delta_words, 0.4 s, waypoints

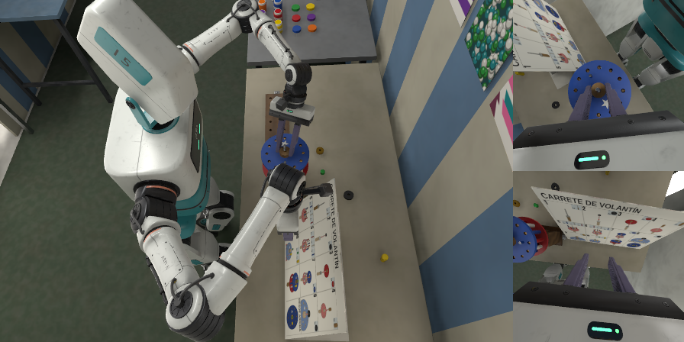R 8 911 339, 0 100 0, -4 0 -100, 48. L 10 997 635, -17 90 -40, -92 0 39, 33. Base. Camera 1226, -7 87 49, 100 8 0

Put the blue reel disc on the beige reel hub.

R near 1 L down 3 near 1 tipaway 0 close 9 B500500500
